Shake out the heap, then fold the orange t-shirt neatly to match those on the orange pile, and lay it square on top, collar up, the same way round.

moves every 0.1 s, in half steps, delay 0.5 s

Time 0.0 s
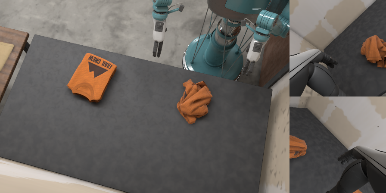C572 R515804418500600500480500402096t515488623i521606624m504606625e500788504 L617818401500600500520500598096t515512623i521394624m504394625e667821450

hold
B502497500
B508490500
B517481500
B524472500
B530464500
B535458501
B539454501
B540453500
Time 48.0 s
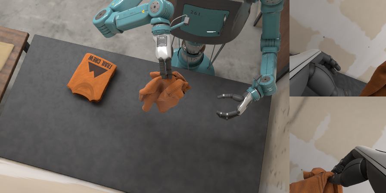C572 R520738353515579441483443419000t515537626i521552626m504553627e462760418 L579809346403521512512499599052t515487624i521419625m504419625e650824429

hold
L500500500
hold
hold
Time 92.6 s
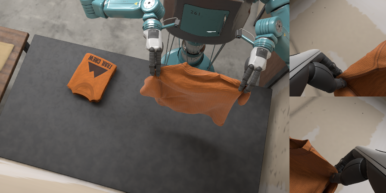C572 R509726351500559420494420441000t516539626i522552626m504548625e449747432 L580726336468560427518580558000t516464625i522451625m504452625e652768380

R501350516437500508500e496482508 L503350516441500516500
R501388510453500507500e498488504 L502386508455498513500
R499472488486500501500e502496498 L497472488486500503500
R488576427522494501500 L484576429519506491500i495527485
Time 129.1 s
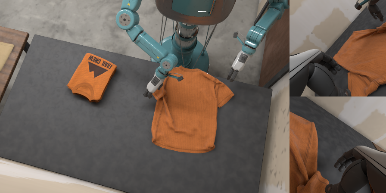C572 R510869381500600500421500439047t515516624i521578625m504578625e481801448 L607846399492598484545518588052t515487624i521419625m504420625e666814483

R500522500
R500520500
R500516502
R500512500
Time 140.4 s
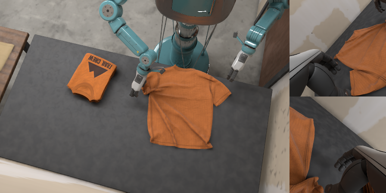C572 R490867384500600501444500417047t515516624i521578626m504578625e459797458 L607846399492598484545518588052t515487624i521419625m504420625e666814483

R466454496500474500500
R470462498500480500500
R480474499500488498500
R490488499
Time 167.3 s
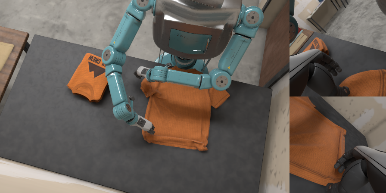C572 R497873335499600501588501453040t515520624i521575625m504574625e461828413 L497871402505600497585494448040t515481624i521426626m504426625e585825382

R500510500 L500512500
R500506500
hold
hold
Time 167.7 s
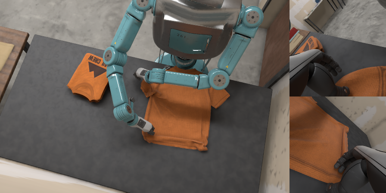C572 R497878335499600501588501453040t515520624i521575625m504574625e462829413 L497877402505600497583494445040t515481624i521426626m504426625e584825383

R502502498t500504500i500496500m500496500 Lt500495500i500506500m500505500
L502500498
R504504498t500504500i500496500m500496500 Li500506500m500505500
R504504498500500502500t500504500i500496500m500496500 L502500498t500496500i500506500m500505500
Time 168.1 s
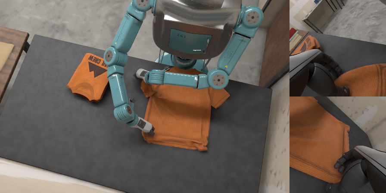C572 R497880335499600501588501453040t515520624i521575625m504574625e462830413 L497879403505600497583494444040t515481624i521426626m504426625e583826383

Ri500496500m500496500 L502500498t500497500i500506500m500505500
R502504498t500503500 Lt500497500i500506500m500505500
R502504498t500503500i500497500m500496500 L502500498t500496500i500506500m500505500
R504504498t500504500i500497500 Lt500496500i500506500m500505500
R504504498t500504500i500497500m500496500 L502500498t500496500i500506500m500505500
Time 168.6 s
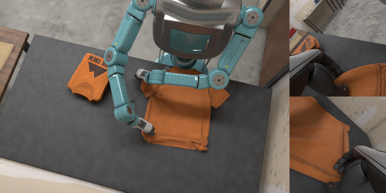C572 R498880335499600501588501453032t515523624i521571625m504570625e463830413 L497879402505600497583494444031t515476624i521431626m504430625e584826383

R502504498t500504500i500497500m500496500 Lt500496500i500507500m500505500
R502504498t500504500i500497501 L502500498t500496500i500507500m500505500
R504504498t500504500m500496501 Lt500496500i500507499m500505500
R504504498t500504500i500497500 L502500498t500496500i500508498m500505500
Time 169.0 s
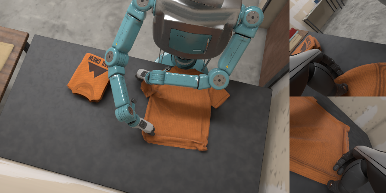C572 R499880334499600500588501453025t515526624i521567625m504566625e463830412 L497879402505600497583494444021t515473624i521438626m504436625e584826383

Rt499504500i500495500m500496500 Lt500495500m500506500
R502504498t499504500m500495500 Lt500495500m500506500
R502504498t500504500i500496500m500495500 L500500498t500494500m500506500
Rt500505500i500495500m500495500 Lt500492499m500505499
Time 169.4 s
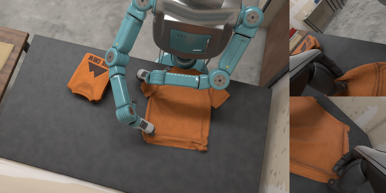C572 R500880334499600500588501453016t516531624i521563625m504561625e464829412 L498879402505600497583494444010t516468624i521446626m504442626e584826383

Rt500505500m500495500 Lt500491497i499506498m500503498
Rt500505500i500495500m500495500 L500500500t501484495i499510496m501505497
Rt500507500i500494500m500495500 Lt502479492i498513494m501507496
R500506502t500508499i500494499m500495500 Lt502480493
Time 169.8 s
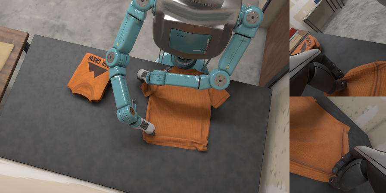C572 R501880333499600500588501453007t515535624i521558625m504557625e465829411 L498879402505600497583494444002t515466625i521451625m504448626e585826383

Rt500505498m500497499
Rt501512496i499493498m500496498
Rt501518494i499489496m500494497
Rt502523492i498487495m501493497
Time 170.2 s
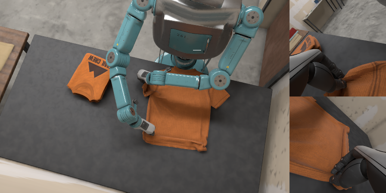C572 R501880333499600500588501453000t515537625i521554626m504551626e465829411 L498879401505600497583494444000t515465625i522451625m504451626e585826383

hold
hold
hold
hold
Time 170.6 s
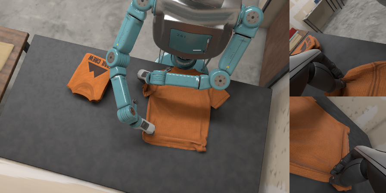C572 R501880333498600500588501453000t515537626i522552626m504550626e465829411 L498879401505600497583494444000t514464625i520450625m504451625e585826383

R500504500502500502500 L500494498
R500500500502498504500 L502488498502498500500
R500496500502498506500 L504480498506496500500
R502492500500498508500m500493496 L506474496508494500500
R506486498499498510500 L510468495510494503500e519484481
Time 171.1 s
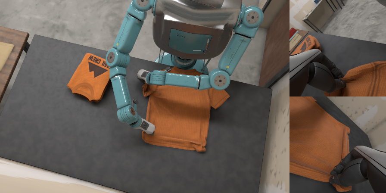C572 R501880333498600500588502453000t515537626i520551626m505549626e465829411 L498879401505600497583494444000t514464625i520450625m504451625e585826383

R510484499499498510500 L516464495512494503500e526474473
R512484499499498512500 L525464491514492503500e534482476
R514484499499496512500 L531464492514492503500
R516484497499496512500 L535466490514492503500
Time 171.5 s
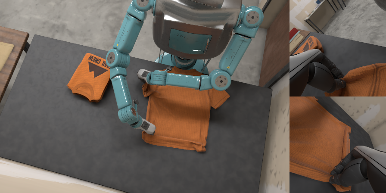C572 R501879333495600501589505454000t515537626i520551626m505549626e465829410 L499876401505600500584495446000t514464625i520450625m504451625e586825382

R518486495499496512500 L541470488512492503500
R518486495499498512500 L545474489512492505500
R520488495497498512500 L547478487514494505500
R522492497497496512500 L549482487514494505500
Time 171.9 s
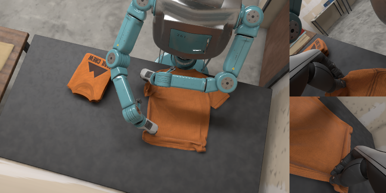C572 R503876333487599500589512455000t515537626i520551626m505549626e465827409 L503869400503600509587502451000t514464625i520450625m504451625e591822377

R520492495499496512500 L553486487514494503500
R522494495499496512500 L553490485512494503500
R524496495499496512500 L553496485512494505500
R522498495499496512500 L553502487514494505500
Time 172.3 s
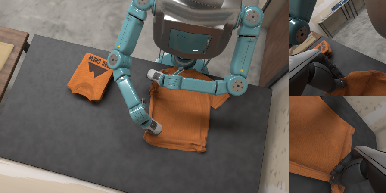C572 R506873332478598499588520457000t515538626i520551626m505549626e468825406 L511862398499598517589509456000t514464625i520450625m504451625e602822374

R522500495499496512500 L553504487512494505500
R520504497499496512500 L553510487512494505500
R520504497497496512500 L549514487512494505500
R520506497497494512500 L545520489512494507500
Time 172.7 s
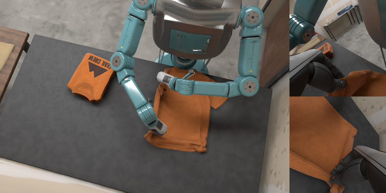C572 R511871331468595497587528460000t515538626i520551626m505549626e473823403 L524859395494596527591517462000t514464625i520450625m504451625e618825374

R518508495499494512500 L541524488512494507500
R516510497499496512500 L537528490512496505500
R512512499497496512500 L533530490512496505500
R510514499497494512500 L527534492512496507500
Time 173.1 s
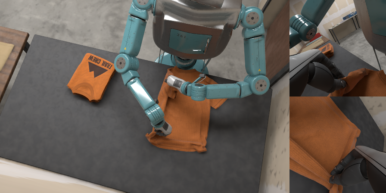C572 R515872330461592496586535462000t515538626i520551626m505549626e476821401 L534860393489593535592522467000t514464625i520450625m504451625e628827377

R510516499499494512500 L522536493512494507500
R508514498499496510500 L516534497510496505500
R504512500500496508500 L510528497506496504500
R502508500500498506500 L502520498504498504500
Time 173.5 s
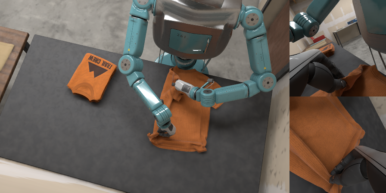C572 R518873329453588493584542465000t515538626i520551626m505549626e482820399 L542865391484589542592529473000t514464625i520450625m504451625e638831382

R502508500500498504500 L500516498504498502500
L500508500
hold
L500500500500500500500
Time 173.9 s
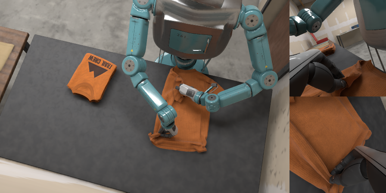C572 R520876329446584490581548467000t515538626i520551626m505549626e486820398 L546872390478585548591535479000t514464625i520450625m504451625e642835387

hold
hold
R504496498498496502500 L498500502500502500500
R510492499496490504500e500490496 L496500506500506500500
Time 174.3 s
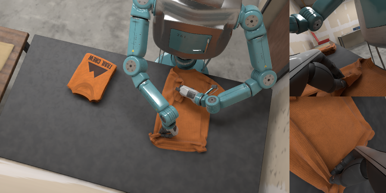C572 R520877329445583490581550468000t515538626i520551626m505549626e487821397 L546875390476584550591537481000t514464625i520450625m504451626e642837389

R516488497496484506500 L494502508500508500500
R518488495494478508500 L493502510500510500500
R522494495494476506500 L493502510502512500500
R522498493494478506500 L493500510502512500500
R520502493494478506500 L491500510500512500500
R518504495494478506500 L494502508500512500500
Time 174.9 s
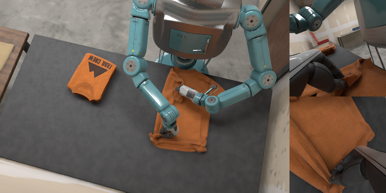C572 R521877329444582486581551470000t515538626i520551626m505549626e487820397 L546875390477584550590537479000t514464625i520450625m504451626e641837389

R514506497494484506500 L496502508500510500500
R510506497496488504500 L498502506500506500500
R506504498
hold
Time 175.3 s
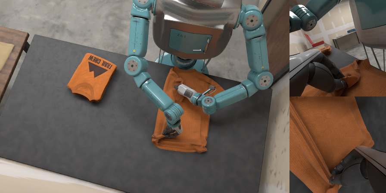C572 R526875327443578472582554482000t515538626i520551626m505549626e489819397 L544875393482583553588538471000t514464625i520450625m504451625e636837387

R500502500
hold
hold
hold
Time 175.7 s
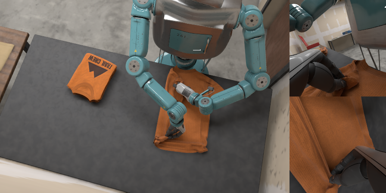C572 R529876326444575463582556489000t515538626i520551626m505549626e490819397 L544876394485583553586538466000t514464625i520450625m504451625e634837387

Rm500494497 Lm500506497
Rt502515495i500494497m500500498 Lt502487495i501507497m500500498
Rt501499498i501510501m500512500 Lt501501499i502491501m500488500
Rt500487499i501517500m500516500 Lt501512500i501486500m500483500
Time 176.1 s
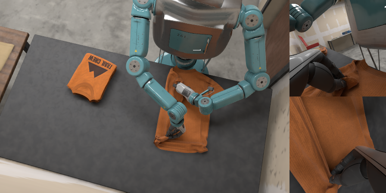C572 R529876326445575463582556490000t515538626i520551626m505549626e490819397 L544876394485583553586538466000t514464625i520450625m504451625e634837387

Rt500483499i500519500m500519500 Lt500515500i500480501m500479500
Ri500513499 Li500484499m500486500
Lt500506500i500491500m500493500
Rt500498500i500501499
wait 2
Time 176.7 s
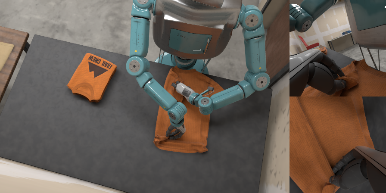C572 R529876326445575463582556490014t515533624i521562626m504561625e490819397 L544876394485583554586538466014t515469624i521441626m504439625e634837387

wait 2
R510496501 L502494496
R518490501 L509486490500502500500
R526480504 L515478483
R528472506e506482492 L521470479498500500500
R523464509501504488500e485478491 L527462478492496498500
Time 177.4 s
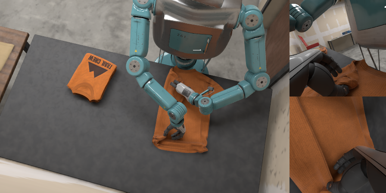C572 R529876326445575463582556490033t515523624i521571625m504571625e490819397 L544876394485583554586538466034t515478625i521429626m504429625e634837387

R517458515501508476500e466486498 L529456480484492493500
R509450519502510470500e456494503 L531450480479490491500
R507444520504512470500 L533446482479490491500
R505446520504510472500 L533450484482492493500
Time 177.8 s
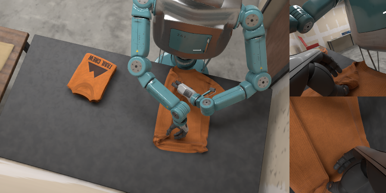C572 R533873326445575463582556490033t515523624i521571625m504571625e492818396 L546872391485583554586538465034t515478625i521429626m504429625e635836386

R505452518503508476500 L529456486486494495500
R503464516503506482500 L523468489488496495500
R501472512503504488500 L518476493492496496500
R500486506 L510486497
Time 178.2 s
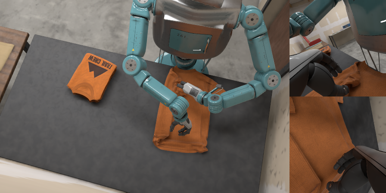C572 R537864330456583466590542485033t515523624i521571625m504571625e487815395 L552863387487590542590529466034t515478625i521429626m504429625e643829384

hold
hold
R478500505496498496500t500503500i500499500m500497500 L484502503495496488500t500502500i500498500m500498500
R457502509492496492500t500505500i500493500m500492500 L467502508491492475500t500508500i500492500m500492500
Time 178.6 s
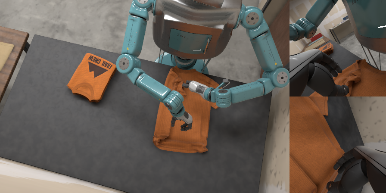C572 R538855334468590470594527481033t515523624i521571625m504571625e480815397 L558854384489594532592522468034t515478625i521429626m504429625e650822383

R447504511491494489500t500505500i500490500m500495500 L459504510490488471500t500509500i500491500m500491500
R449508509491492489500t500505500i500496500m500495500 L463508510488488471500e452478465
R453510507491492489500t500504500i500496500m500496500 L469510508488488471500
R456512505491494489500t500504500 L471512508488488471500
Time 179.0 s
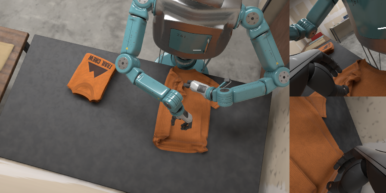C572 R538853334469591471595526481033t515523624i521571625m504571625e479815397 L559853383490595531593520469034t515478625i521429626m504429625e651821383

R458512505491494489500t500501500i500499500m500499500 L472514506488486471500
R460514506493494490500t500506498i500496499m500498499 L476516507490486471500
R462516504493492490500t500501500i500499500m500499500 L478518507490488471500
R464520502491492489500t500506498i500497499m500498499 L480522507490488471500
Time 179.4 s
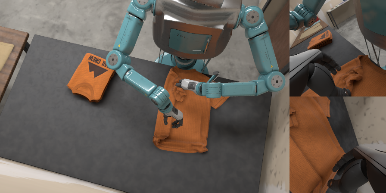C572 R528854336478590463597517484020t515529624i521564625m504564625e467819403 L552855385508597523597497475051t515486625i521420626m504420625e642818376

R464520500491494489500t501510497i500494498m500496499 L482524507488488471500
R466522500491494489500t500499501i500501501m500500501 L486524505489490475500
R468532498t500499500i500501500m500500501 L490530505493494484500
R472542496t499493503i500504502m500502501 L492538506
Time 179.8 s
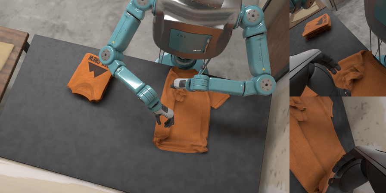C572 R519857337487589456599509488013t516533624i521561625m504561625e458823411 L547858386528595517596475486052t515487625i521420626m504419625e629814371

R480546493t499497501 L496540504500500500500
R489544489500500500500 L500538502
R499536490t500499500 L502534500
R507526486 L504526500
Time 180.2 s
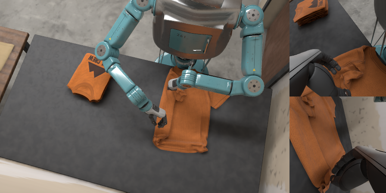C572 R512862337496587450600500492007t516537623i521558624m504559625e452826418 L544863387544589512590456496052t515487625i521420626m504419625e616813369

R516512475 L512514501
R518502463 L524504501
R523496455 L534496502
R525494451 L540490502
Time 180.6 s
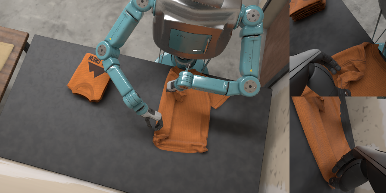C572 R508871335496587450600500493013t515533624i521561626m504561625e452829421 L543871388546588512589454497052t515487625i521420626m504419625e614816370

R527492450 L544484503
R527492452 L548482503
R525500455 L550490503
R523510457 L550502503e550490507
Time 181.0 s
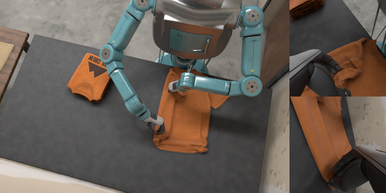C572 R511873329496587450600500493013t515532624i521561626m504561625e457830417 L547874388545588512589455497052t515487625i521420626m504419625e617818371

R518516463 L546512505
R516520471 L542514505
R511520477 L536518506
R509518481 L532520504
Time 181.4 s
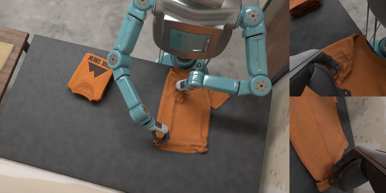C572 R517872318496587450600500493013t515532624i521561626m504561625e467827408 L557871389545588512589455497052t515487625i521420626m504419625e626817371

R509514485 L534514504
R509506489 L534504502
R510490499 L520484495
R512474507 L503468486
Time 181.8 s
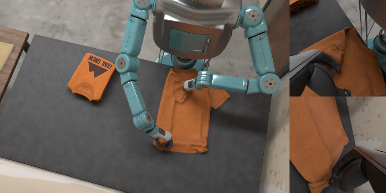C572 R520876311496587450600500493013t515532624i521561626m504561625e478824402 L566873389545588512589455497052t515487625i521420626m504419625e636816373

R511464515504500500500 L493462476498502500500
R509458521506500498500 L494466470496502502500
R505460524510502499500 L494474464496504506500
R502462528514502499500 L493480457494506508500
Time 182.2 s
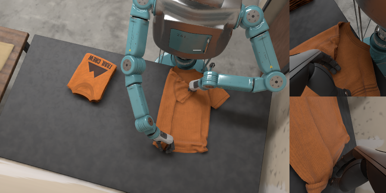C572 R522878308496586450600500493013t515532624i521561626m504561625e484822399 L573875390545588512589455497052t515487625i521420626m504419625e644816376

R502462532514502499500e470486502 L491484449492508508500
R500464538514502499500e466486506 L489484443492508506500
R497464544514502497500 L490486437492508506500
R497464548516502497500 L488488431492506508500
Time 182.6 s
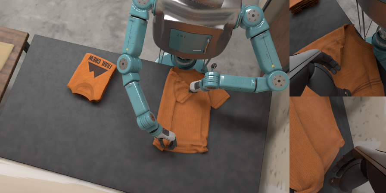C572 R525870312496588452600500492013t515532624i521561626m504561625e480822400 L572867385544589510590456496052t515487625i521420626m504419625e644812375

R495466554516502499500 L489488423492506508500
R493466558514502499500 L487490417492508508500
R488468563514502499500 L485492409492508508500
R486468569516502497500 L484494403490506507500e473488486
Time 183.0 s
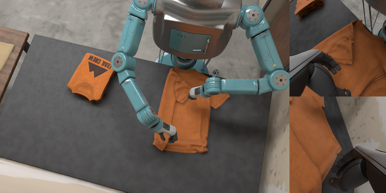C572 R525861321497593463600500490013t515532624i521561626m504561625e471819402 L570864371539592502592461493052t515487625i521420626m504419625e644808373

R483470575516502497500 L484496397490506507500e465488484
R482472573514502499500 L484496399492508506500
R487482545510500501500 L490498435494506504500
R495494516
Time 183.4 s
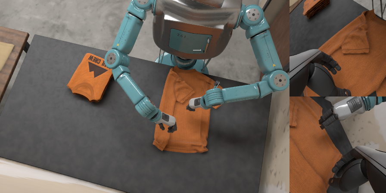C572 R523855332497596472599500489013t515532624i521561626m504561625e465819404 L567862356535594495593465491052t515487625i521420626m504419625e642807372

hold
hold
hold
L500500500
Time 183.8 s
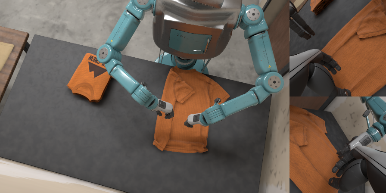C572 R520849347497598481599500487013t515532624i521561626m504561625e456819410 L564861335530595488594469488052t515487625i521420626m504419625e634805369

R512500505t500495500i500505500m500506500 L502500498t500498500i500501500
R531500512t500489500i500511500m500511500 L504500494502500502500t501493500i500504500m500502500
R555502521502502500500t500485500i500516500m500516500 L505500488502500504500t500498500i500502500
R578506531504502500500t500488500 L509502483502500506500t500496500i500503500
R590508537504502500500 L509502481504502506500t500501500i500500499m500502500
